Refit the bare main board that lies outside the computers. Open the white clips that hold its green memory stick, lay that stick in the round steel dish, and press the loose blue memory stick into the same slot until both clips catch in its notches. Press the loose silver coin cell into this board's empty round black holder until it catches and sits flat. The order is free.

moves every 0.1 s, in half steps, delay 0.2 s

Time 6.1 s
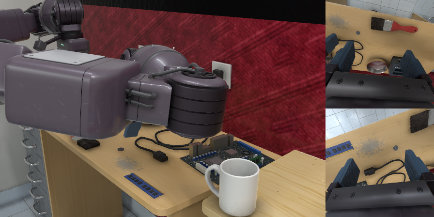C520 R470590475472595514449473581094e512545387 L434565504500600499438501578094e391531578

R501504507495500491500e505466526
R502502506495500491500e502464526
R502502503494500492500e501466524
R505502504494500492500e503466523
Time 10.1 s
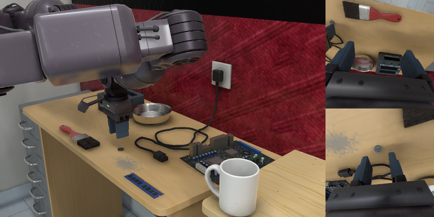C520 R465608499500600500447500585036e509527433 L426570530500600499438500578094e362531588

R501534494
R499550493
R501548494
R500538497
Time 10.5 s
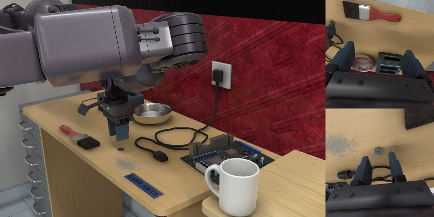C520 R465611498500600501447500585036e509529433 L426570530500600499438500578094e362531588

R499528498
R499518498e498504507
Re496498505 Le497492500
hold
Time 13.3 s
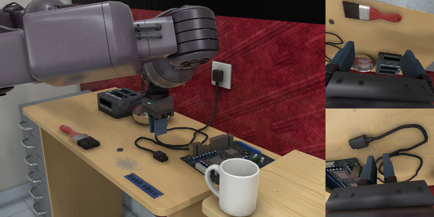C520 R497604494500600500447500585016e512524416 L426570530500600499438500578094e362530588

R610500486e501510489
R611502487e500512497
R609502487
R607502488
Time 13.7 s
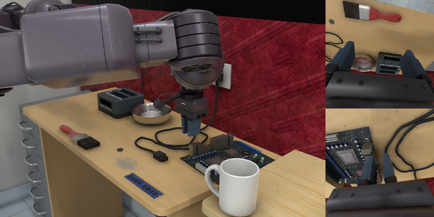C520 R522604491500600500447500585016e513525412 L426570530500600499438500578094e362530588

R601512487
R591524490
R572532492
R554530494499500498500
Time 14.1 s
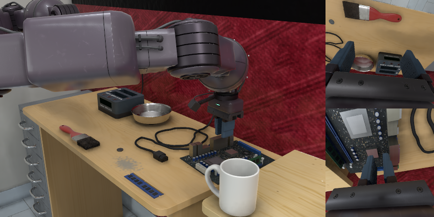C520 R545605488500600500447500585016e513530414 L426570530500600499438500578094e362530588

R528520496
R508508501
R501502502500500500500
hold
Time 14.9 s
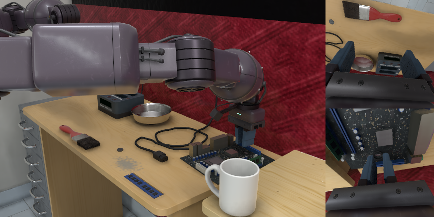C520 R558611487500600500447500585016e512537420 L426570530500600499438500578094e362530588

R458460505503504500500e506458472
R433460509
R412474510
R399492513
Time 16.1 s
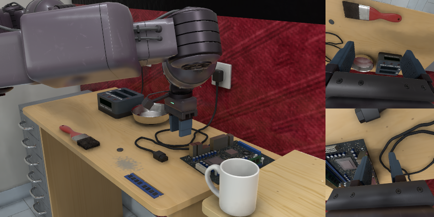C520 R511604492500600501449499586036e513524414 L426570530500600499438500578094e362530588

R391500513e493500543
R394504513e491504547
R403508512e488508550
R419514510e488512547
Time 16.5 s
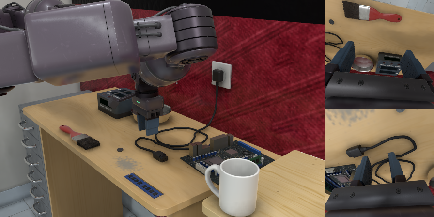C520 R484604496500600501450499586036e512523422 L426570530500600499438500578094e362531588

R438516508e489512539
R465512504
hold
hold
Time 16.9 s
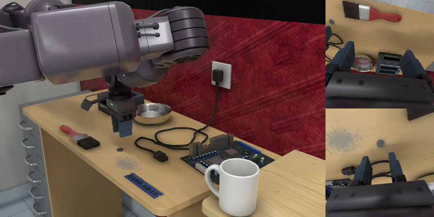C520 R466606498500600500450500586036e509525432 L426570530500600499438500578094e362530588

hold
R499524498
R496546495
R497554492
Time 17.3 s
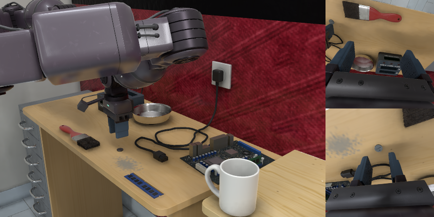C520 R465607498500600500450499586036e509525432 L426570530500600499438500578094e362530588

R499546496502498499500
R499536498
R500526500500500500500
R500514500
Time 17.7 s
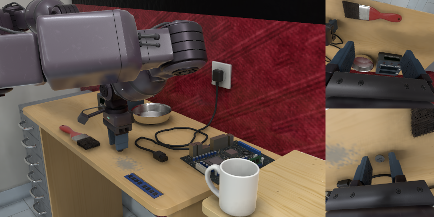C520 R464617497500600501449499586036e509532434 L426570530500600499438500578094e362530588

hold
hold
R500502500
R500500500499500498480
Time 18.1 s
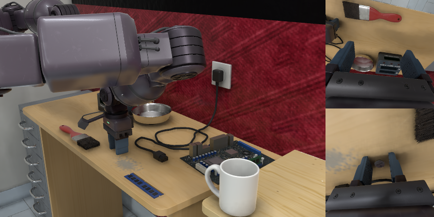C520 R464620497499600501449499586036e508534434 L426570530500600499438500578094e362530588

hold
hold
hold
R502500499
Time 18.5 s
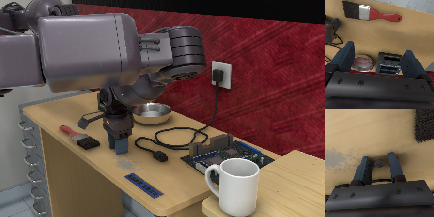C520 R464620497500600500449499586036e508534434 L426570530500600499438500578094e362530588

Re501492502
hold
R500500500500500500497
hold
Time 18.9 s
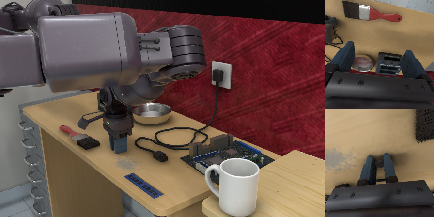C520 R464620497500600500449500586018e508534434 L426570530500600499438500578094e362530588

hold
R500484503
R501468502
R504450499
R513444497
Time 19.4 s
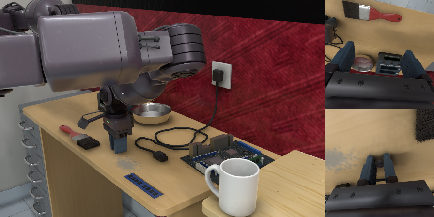C520 R464619497500600500449500586018e508533434 L426570530500600499438500578094e362530588

R540450497
R569464492e510470454
R591482488e512478447
R603494486e510490447
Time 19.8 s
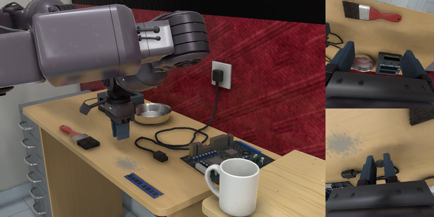C520 R468607496500600501449500586018e510526429 L426570530500600499438500578094e362530588

R607500485e509500450
R609498487e507500457
R606500487e504502466
R607498488500500500500e504502472
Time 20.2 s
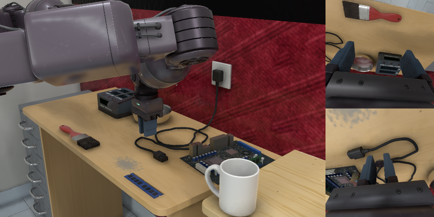C520 R490605494500600501449499586018e512523418 L426570530500600499438500578094e362530588

R606498487e503504480
R606500487
R607498488
R607498488
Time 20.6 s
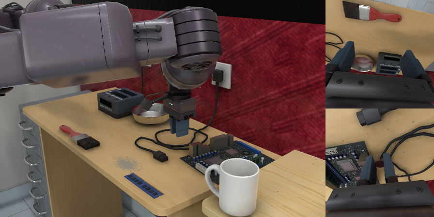C520 R513605491500600501449499586018e513524412 L426570530500600499438500578094e362530588

R607500488500500500500
R604502488
R593510489e499518521
R578520490e498522527
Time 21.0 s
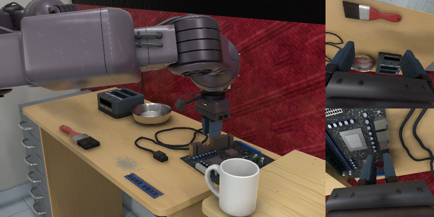C520 R537604489499600501449499586018e513527411 L426570530500600499438500578094e362530588

R562532492e498530530
R549542495
R529542498
R513534500
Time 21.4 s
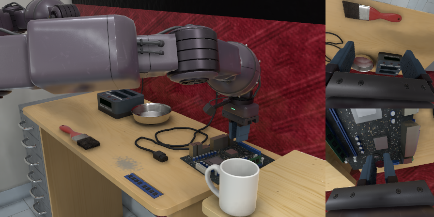C520 R554608486499600501449499586018e513533417 L426570530500600499438500578094e362530588

R506518501
hold
hold
hold
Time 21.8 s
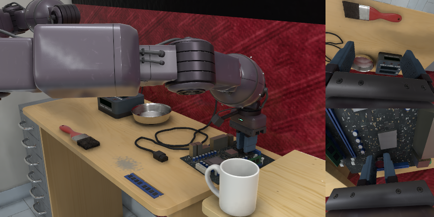C520 R559615486500600501449499586018e512538420 L426570530500600499438500578094e362530588

hold
R497508500
R497512500
R498512501
R501508502
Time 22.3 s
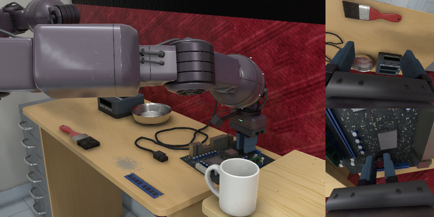C520 R559616486500600501449499586018e512539420 L426570530500600499438500578094e362530588

hold
hold
hold
R501502502
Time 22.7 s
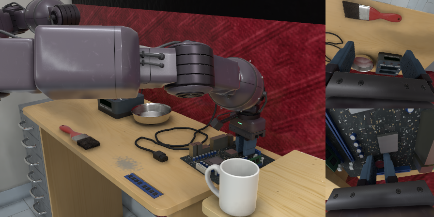C520 R559618486500600501449499586018e512540421 L426570530500600499438500578094e362530588

hold
R500504500500500500508
hold
hold
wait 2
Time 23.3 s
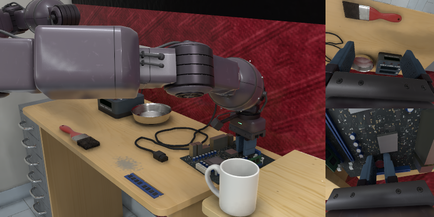C520 R559618486500600501449499586018e512540421 L426570530500600499438500578094e362530588

R500504500
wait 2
R503494500
R505486504500500500474
R505486504
R501492502
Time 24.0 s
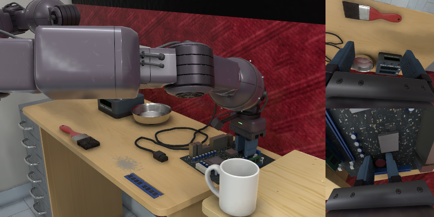C520 R559617486500600501449499586026e512540421 L426570530500600499438500578094e362530588

hold
hold
hold
R499500498
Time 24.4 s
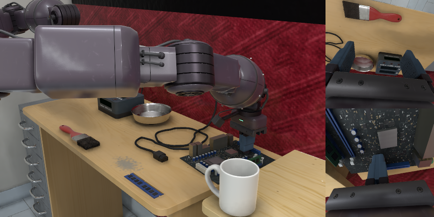C520 R559616487500600501449499586000e512539421 L426570530500600499438500578094e362530588

R500506500
R500512500
R500510500
R499504498
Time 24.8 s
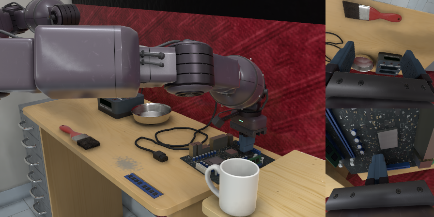C520 R559616487500600501449499586000e512540421 L426570530500600499438500578094e362530588

R496500498
R496502498
R499510498
R500518500
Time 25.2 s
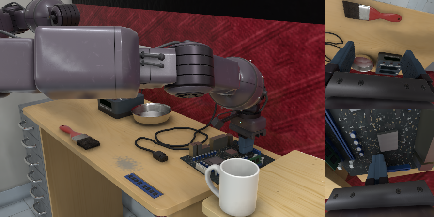C520 R559617486500600501449499586000e512540421 L426570530500600499438500578094e362530588

R500526500
R500534500498498501500
hold
hold
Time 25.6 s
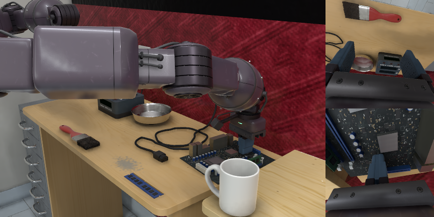C520 R559618487500600502449499586000e511541421 L425570530500600499438500578094e362530588

hold
hold
R502508499
R500484497498500501522e505476491
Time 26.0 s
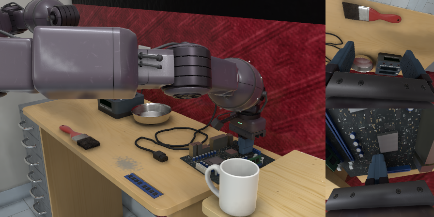C520 R559618487500600501449499586000e511541422 L425570530500600499438501578094e362531588

R494456489e508458474
R487434477e506448455
R471450452e505452431
R458488429e504466414
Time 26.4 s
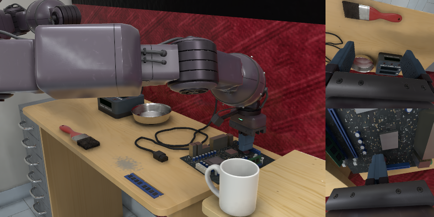C520 R558612485500600501449499586000e513537419 L426570530500600499438500579094e362531588

R453508420e502474408
R452502421e496474410
R449498421e491474416
R452500421
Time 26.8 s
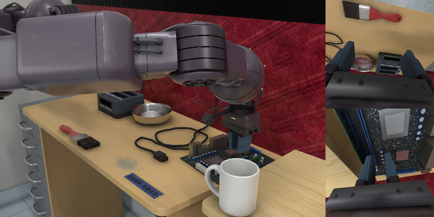C520 R549608470500600501449499586022e514529401 L426570530500600499438500578094e362531588

R459506433
R469504450
R484502472
R494502489
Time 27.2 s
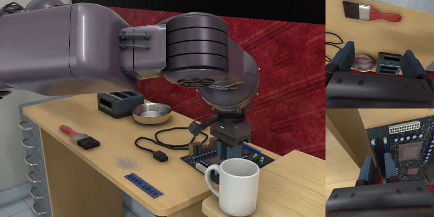C520 R540608455500600501449499586022e511524384 L426570530500600499438500578094e362530588

hold
hold
hold
hold
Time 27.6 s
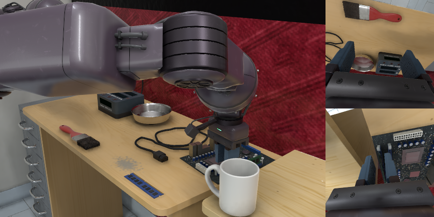C520 R538608452500600501449499586022e511523380 L426570530500600499438500578094e362530588

R512510506
R521520511503500500500
R515528509
R505528504
R501518502
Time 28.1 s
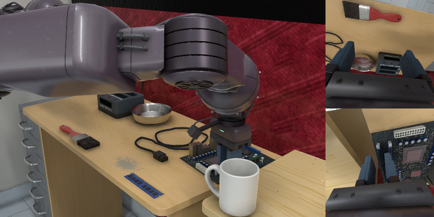C520 R541610454500600501449499586022e511525382 L426570530500600499438500578094e362530588

hold
hold
R499500498500500500478
hold
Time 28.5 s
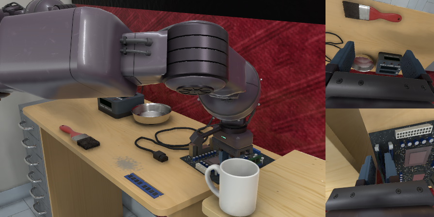C520 R541614454500600502449498586022e512527384 L426570530500600499438500578094e362530588

R500502500
hold
R500502503
R493502511
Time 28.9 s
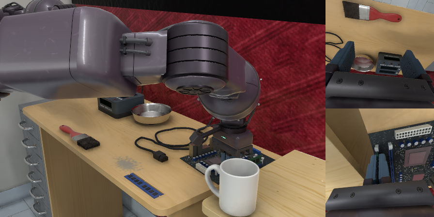C520 R541614454500600502449498586002e512527383 L426570530500600499438500578094e362530588

R486502521500500500518
R488500517
hold
hold
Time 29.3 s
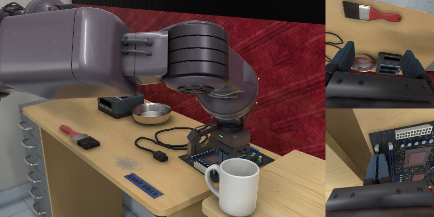C520 R540614456500600502449499586002e512527385 L426570530500600499438500578094e362530588

hold
R500502500
R500498500500500500480
R495480496e498484494
R485464491e495474484
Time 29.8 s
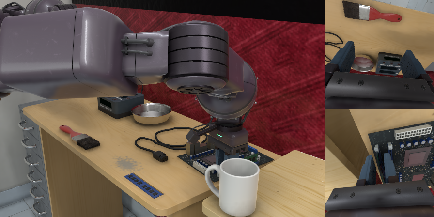C520 R539614457500600502449498586020e512527385 L426570530500600499438500578094e362530588

R472470484
R464488477
R476498486
R492500496
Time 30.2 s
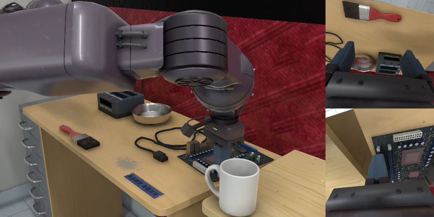C520 R535608454500600502449498586000e511523381 L426570530500600499438500578094e362530588

hold
hold
R488510491498500501500
R476518486
R482528486
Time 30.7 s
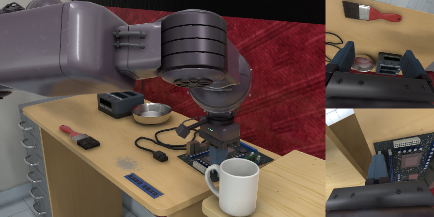C520 R533608453500600502449498586000e510522379 L426570530500600499438500578094e362531588

R494532495
R500530500
R500524500
R496524498
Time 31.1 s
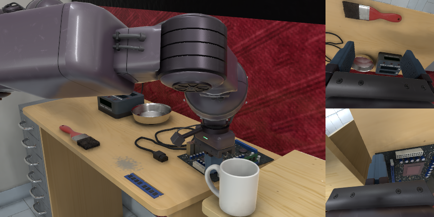C520 R530613451499600501449499586000e510524378 L426570530500600499438500578094e362531588

R492524496
R489524493
R489520493
R495496496
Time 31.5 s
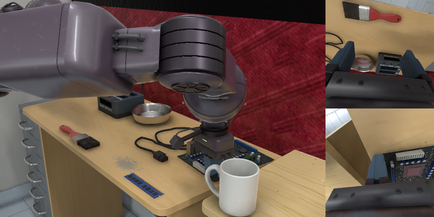C520 R529614451501600502449499586000e510524378 L425570530500600499438500578094e362531588

R503470500e496482495
R528456516e501480514
R548464529
R556490533498500501500
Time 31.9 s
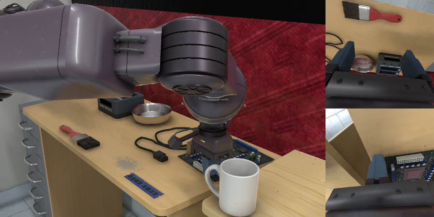C520 R528614450500600501449499586000e510523377 L426571530499600499438500578094e362531588

R552504531
R530500520
R509496505
hold
